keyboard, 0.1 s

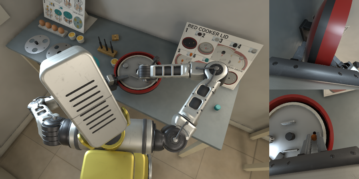R 71 818 515, 20 87 46, 92 0 -40, 16. L -81 883 529, 86 29 43, 26 -96 13, 45. Base. Camera 957, -2 89 46, 100 3 0

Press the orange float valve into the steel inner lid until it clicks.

R> d1 f3 w3 x16 L> x10
